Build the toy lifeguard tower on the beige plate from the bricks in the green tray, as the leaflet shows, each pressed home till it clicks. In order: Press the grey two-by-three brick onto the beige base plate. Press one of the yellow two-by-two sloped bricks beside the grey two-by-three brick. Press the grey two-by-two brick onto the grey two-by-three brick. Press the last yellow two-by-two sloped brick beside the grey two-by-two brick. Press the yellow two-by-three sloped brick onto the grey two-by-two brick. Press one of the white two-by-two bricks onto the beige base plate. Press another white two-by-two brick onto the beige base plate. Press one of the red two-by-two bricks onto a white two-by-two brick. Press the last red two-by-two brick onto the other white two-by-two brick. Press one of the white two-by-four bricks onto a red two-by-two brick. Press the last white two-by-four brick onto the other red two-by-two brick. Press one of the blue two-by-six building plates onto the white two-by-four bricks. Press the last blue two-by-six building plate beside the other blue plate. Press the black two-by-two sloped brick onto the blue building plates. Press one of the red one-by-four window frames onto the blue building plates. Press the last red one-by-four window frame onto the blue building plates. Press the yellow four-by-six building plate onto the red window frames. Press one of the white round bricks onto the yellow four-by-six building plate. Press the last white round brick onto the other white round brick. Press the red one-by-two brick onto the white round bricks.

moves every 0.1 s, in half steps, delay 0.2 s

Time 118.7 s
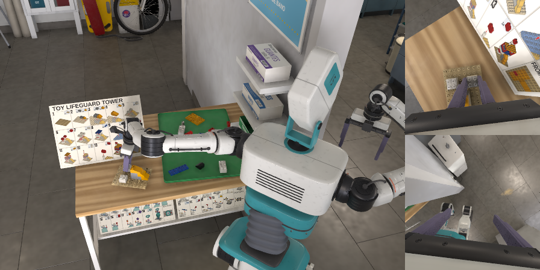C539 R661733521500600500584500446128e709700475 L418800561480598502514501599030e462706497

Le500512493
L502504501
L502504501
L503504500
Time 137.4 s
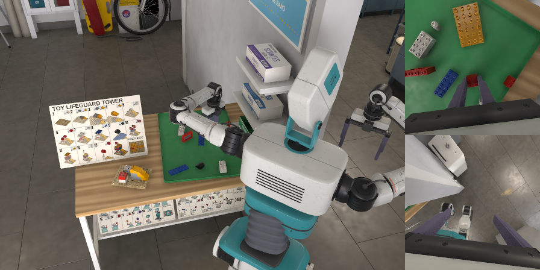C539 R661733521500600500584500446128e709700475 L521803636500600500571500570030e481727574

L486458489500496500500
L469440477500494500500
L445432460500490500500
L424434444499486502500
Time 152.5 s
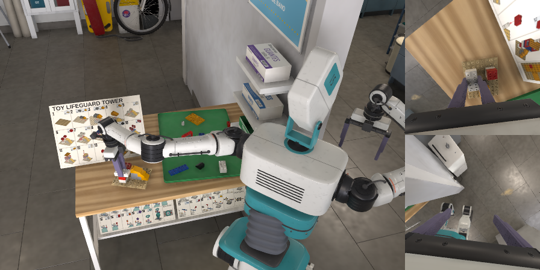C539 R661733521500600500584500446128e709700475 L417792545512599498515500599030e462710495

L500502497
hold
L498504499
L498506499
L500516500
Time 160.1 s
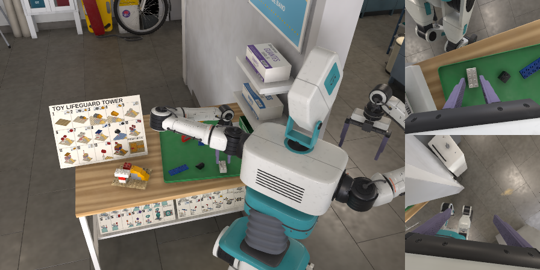C539 R661733521500600500584500446128e709700475 L532797569500599488400499493043e464716548

L500524500
L500512500501500498500
hold
hold
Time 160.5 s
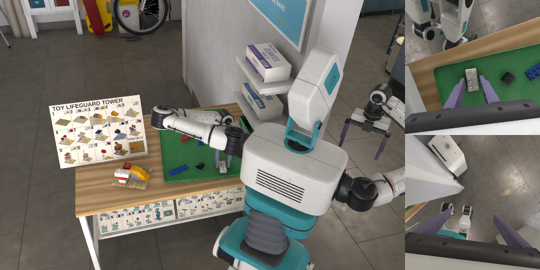C539 R661733521500600500584500446128e709700475 L532803569501599488400500493043e465716550

L500500500500500500460
L500500500500500500460
L500500500500500500460
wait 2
L500500500500500500490
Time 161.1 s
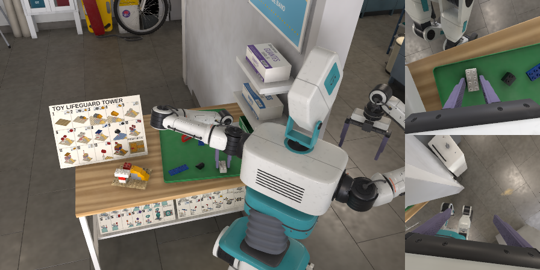C539 R661733521500600500584500446128e709700475 L532803569501599488400500493031e465716550

L500500500500500500490
L500500500500500500490
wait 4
L497490500
L492478501500498500500
L472458504500490500500
L448440509500482500500e476494425
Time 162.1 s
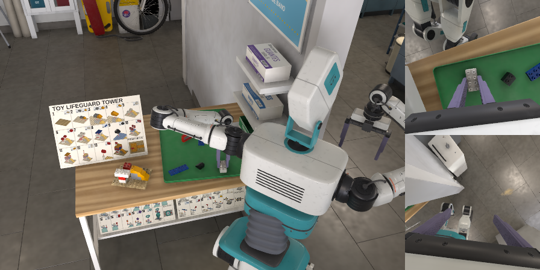C539 R661733521500600500584500446128e709700475 L532801569501599488400500492030e464715548

L421432514500472500500
L399436515499466502500
L386454513499462502500e490490398
L381474509499460502500e498496412
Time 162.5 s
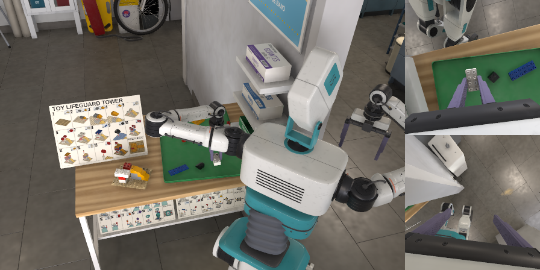C539 R661733521500600500584500446128e709700475 L518788571503599489403501476030e459713527

L382490505499460502500e503494425
L382498502499462502500e505496436
L381500499500462503500e506498448
L381500497500460503500
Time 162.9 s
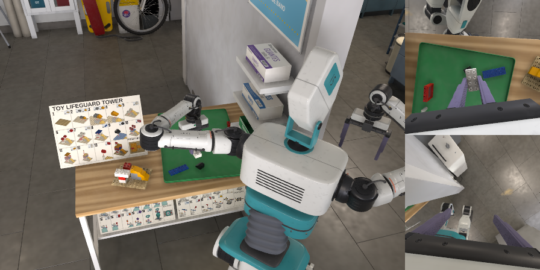C539 R661733521500600500584500446128e709700475 L493783573507599489414501448030e459712510

L382500495500460503500
L383502491500462503500
L383502486500462503500e503502485
L383500483500460503500e502506491
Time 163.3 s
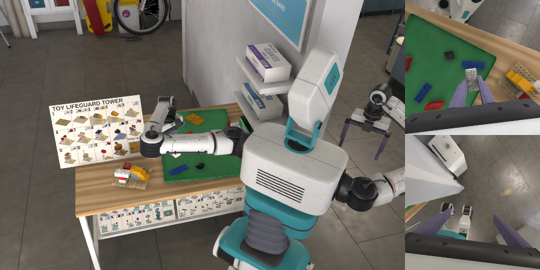C539 R661733521500600500584500446128e709700475 L467783572510599492433500425030e460711502

L383500481500460503500e499506502
L383500476499460502500
L389502473499462502500
L396502473500464503500
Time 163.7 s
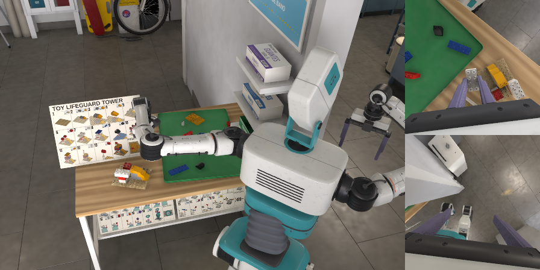C539 R661733521500600500584500446128e709700475 L441783568512599495459501409030e460713502

L415506477499472504500
L439512485499480504500
L466524492500488503500
L487534498
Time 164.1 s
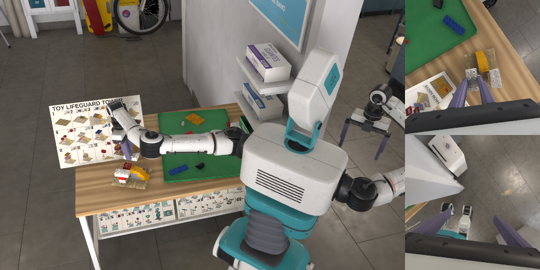C539 R661733521500600500584500446128e709700475 L421784562512599498482500402030e459713506

L497528500
L499516502
L499508502
hold
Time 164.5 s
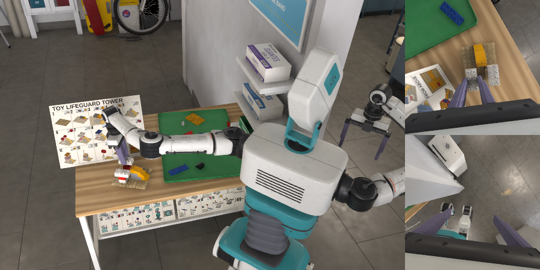C539 R661733521500600500584500446128e709700475 L418790562512599499485500401030e459716507

hold
hold
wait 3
L504502498
L505506496
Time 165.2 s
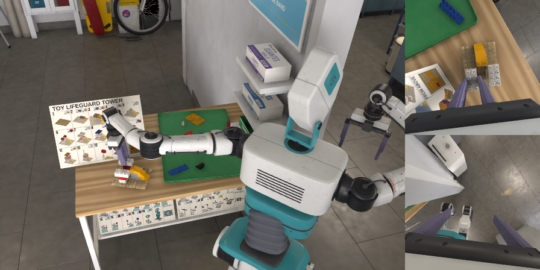C539 R661733521500600500584500446128e709700475 L418791562512599499485500401030e459716507

L504508495
L502506497
L500504497
hold
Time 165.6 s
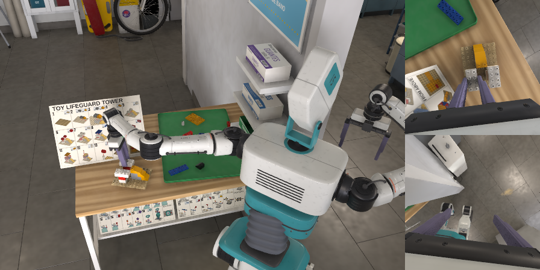C539 R661733521500600500584500446128e709700475 L418792561512599499485500401030e459716505

hold
L499502502
hold
L500504503
L502504501
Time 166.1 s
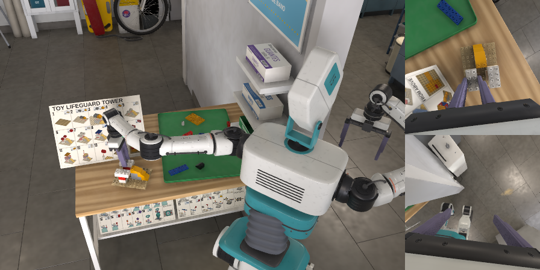C539 R661733521500600500584500446128e709700475 L418792561512599499485500401030e459716506

L500508500
L501518498e498516499
L503526500
L503524500
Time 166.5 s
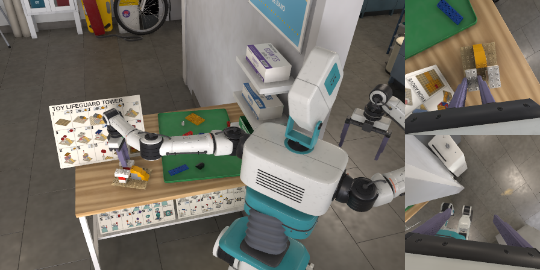C539 R661733521500600500584500446128e709700475 L418793561511599499485501401030e459717505

L502524501498500499500
L500514500
L500506500
L500502500
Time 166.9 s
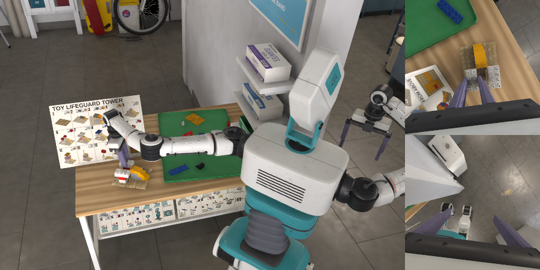C539 R661733521500600500584500446128e709700475 L418793561511599499485501401030e459718506

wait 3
L500502500500500500515
L500502500500500500509
hold
hold
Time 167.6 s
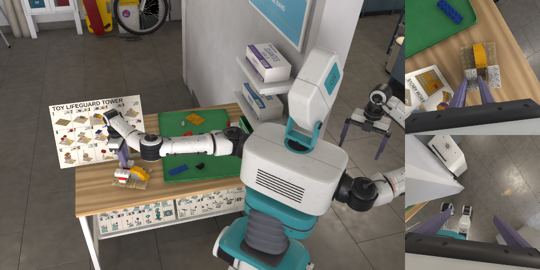C539 R661733521500600500584500446128e709700475 L418793561512599499485500401030e459717505

hold
hold
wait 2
L500492500
L502480501
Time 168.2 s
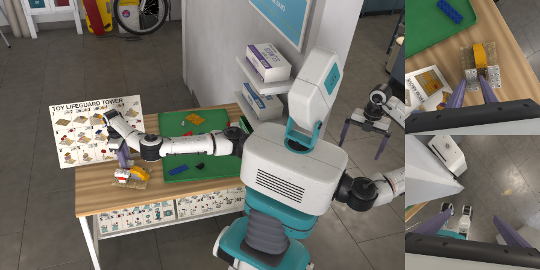C539 R661733521500600500584500446128e709700475 L418793561512599499485500401039e459717505

L503466500
L506460502500498500500
L521472515500488500500
L540490530499478502503
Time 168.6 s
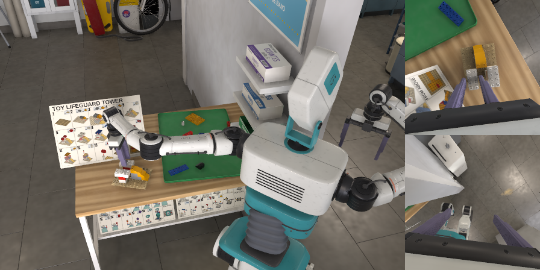C539 R661733521500600500584500446128e709700475 L419787561511599499486500401039e460714505

L564498545499464502500e503500490
L583500556500454503500
L593500563500448503500
L596500566499446502500
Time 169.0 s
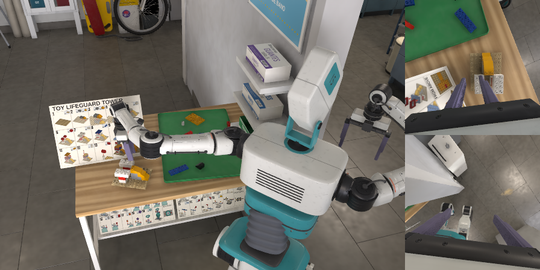C539 R661733521500600500584500446128e709700475 L430785569510600501507500400042e460713503

L597500567499446502500e497490525
L596500566499446502500e495494534
L595500567499446502500e494494548
L595502567499446502500e496494556
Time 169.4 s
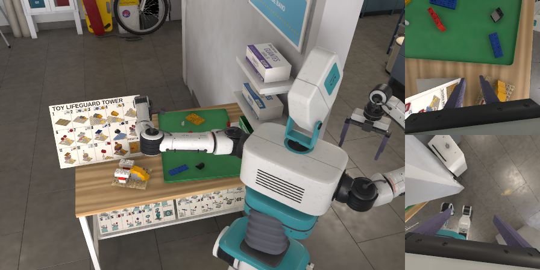C539 R661733521500600500584500446128e709700475 L451785583506600503545500411042e459710509

L597500567499446502500e499494569
L596500566499444502500e502500578
L596500566497444500500e506506586
L596502566497446500500e511516593
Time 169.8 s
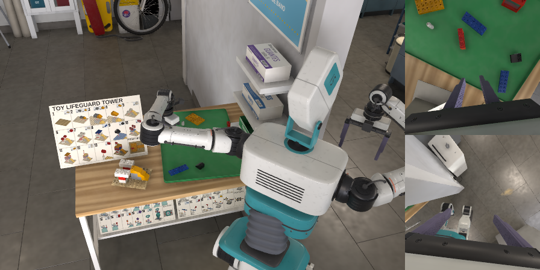C539 R661733521500600500584500446128e709700475 L472785598502600503577500437042e459709524

L596510566497446500500
L594516564497448500500
L582524558497454500500
L567528547499460502500
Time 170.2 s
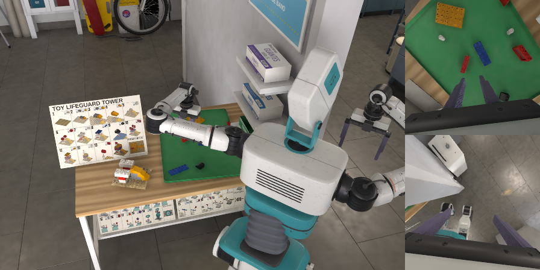C539 R661733521500600500584500446128e709700475 L493786612501600501596500473042e463713546

L543520529500474500500
L522508514501488498500
L508500506
hold
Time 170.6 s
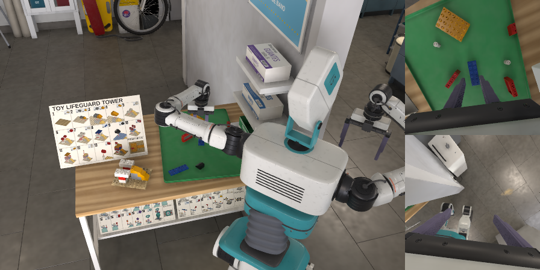C539 R661733521500600500584500446128e709700475 L506791621500600499600500497042e468716557

L500500500500500500500
hold
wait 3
L498514499
L498528499
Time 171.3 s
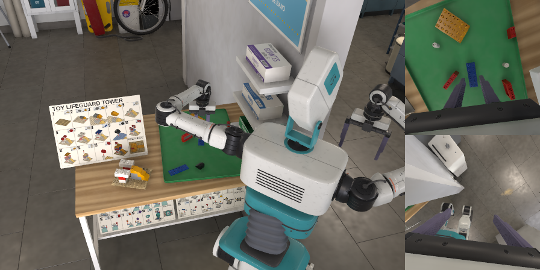C539 R661733521500600500584500446128e709700475 L507791621500600500600500498042e468716557

L499536502
L499538502
L500540500
L500536500
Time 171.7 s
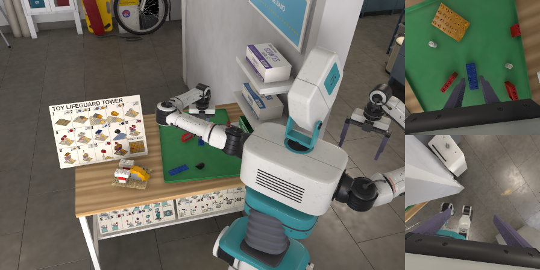C539 R661733521500600500584500446128e709700475 L506798621500600499600500498042e469717558

L500528500
L500518500
L500508500
hold
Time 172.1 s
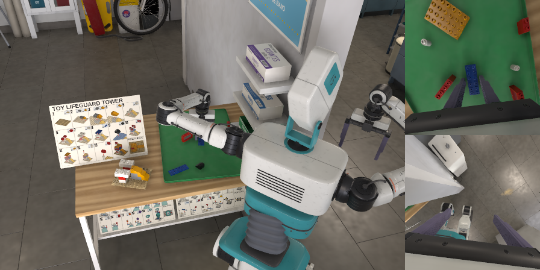C539 R661733521500600500584500446128e709700475 L506805621500600500600500498042e469717559

hold
L500500500500500500460
L500500500500500500460
L500500500500500500460
hold
L500500500500500500460
hold
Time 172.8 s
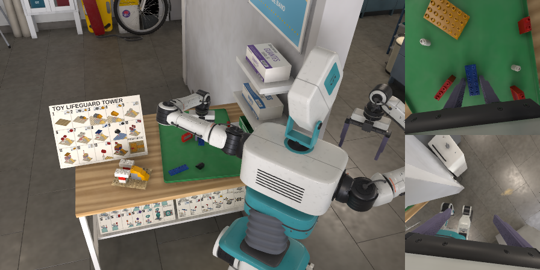C539 R661733521500600500584500446128e709700475 L506805621500600500600500498031e469717559

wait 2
L500492500
L497480498
L486460489
L471442479
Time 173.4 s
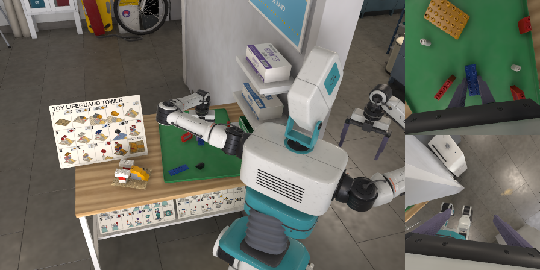C539 R661733521500600500584500446128e709700475 L506804621500600500600500498031e469717558

L447430461500502500500e471480439
L427430444500504500500e468476419
L416442436498504499500e470474409
L410456434497504500500e478476409
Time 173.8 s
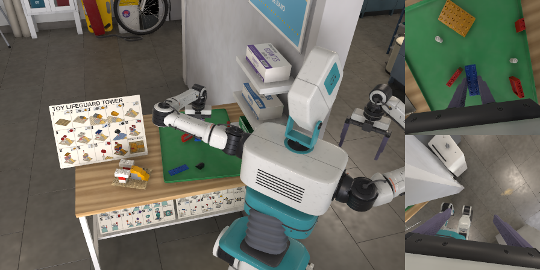C539 R661733521500600500584500446128e709700475 L497791615500600501600500497031e463712545

L407476434497504500500e484482411
L407494431497504500500
L408500432500504500500
L408500432500504500500e500494423
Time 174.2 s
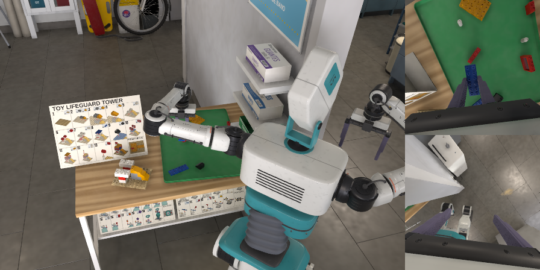C539 R661733521500600500584500446128e709700475 L477783600500600500600500494031e459708525

L408500432499504502500
L408500432499504502500
L407500434
L408500432500504500500e508508449
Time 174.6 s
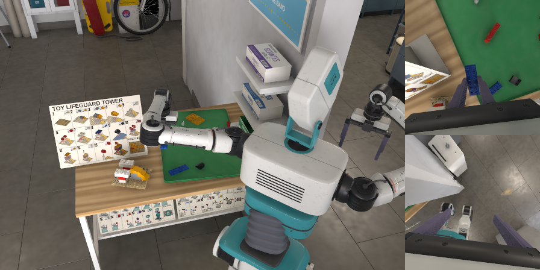C539 R661733521500600500584500446128e709700475 L457783585500600500600500491031e460706509

L408500432e508510456
L407500431499504502500e508504466
L408504432499504502500e506506475
L410510436499504502500e504514481
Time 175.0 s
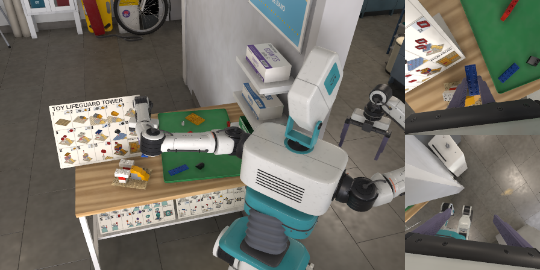C539 R661733521500600500584500446128e709700475 L437783570501600500599499488031e462707499

L420520444499504502500
L436526453
L460518470500502503500
L479506485
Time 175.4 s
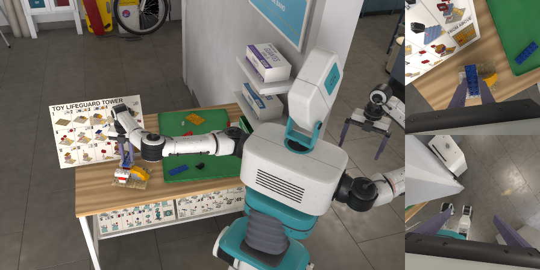C539 R661733521500600500584500446128e709700475 L418786557501600500599499485031e462711497

L492502494
hold
hold
hold
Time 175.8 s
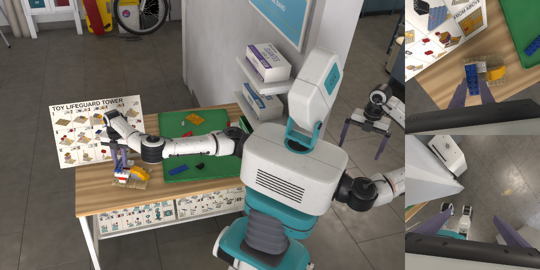C539 R661733521500600500584500446128e709700475 L414788553500600500599500485031e462711496

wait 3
L500502500
L500506500
L500508500500498500500
L500506500
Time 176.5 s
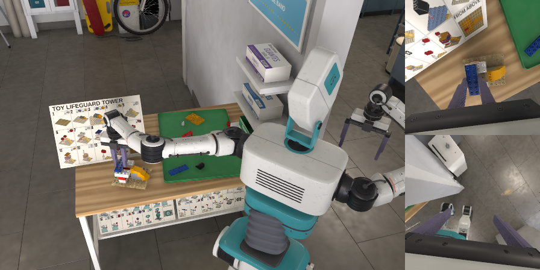C539 R661733521500600500584500446128e709700475 L414788554500600500599500485031e462712496

L500504500
hold
L501502498
hold
L498502499
L497504500
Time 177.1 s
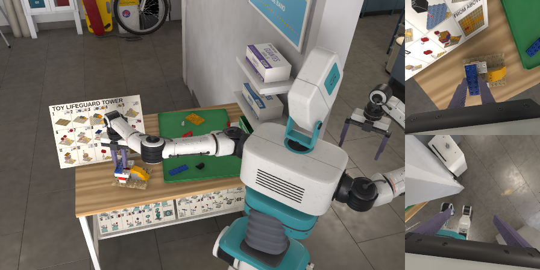C539 R661733521500600500584500446128e709700475 L414789554500600500599500485031e462712496

L499504502
L499508502
L500516500
L500526500
L500532500
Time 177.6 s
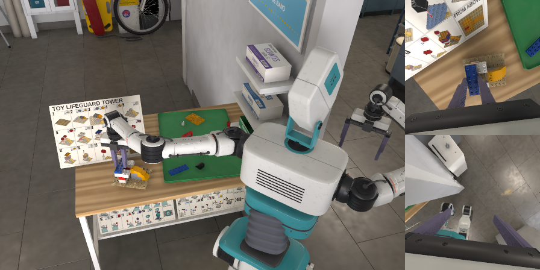C539 R661733521500600500584500446128e709700475 L414789553500600500599500486031e462712497

L500534500
L500534500
L500532500
L500518500
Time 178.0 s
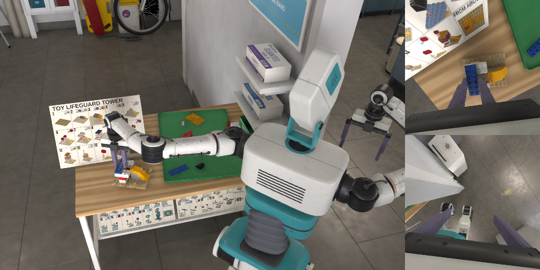C539 R662733521499600500584501446128e709700475 L414790553499600500599501486031e462712497

L500506500
L500502500
hold
hold
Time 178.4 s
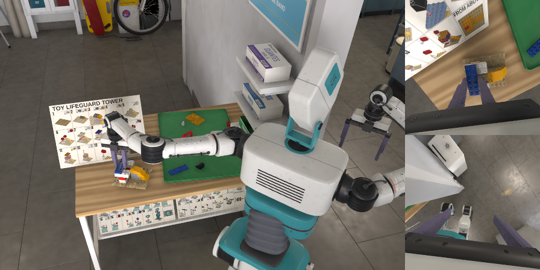C539 R661733521500600500584500446128e709700475 L414790553500600500599500486031e462712496

hold
L500502500498500499515
L500502500498500499509
hold
hold
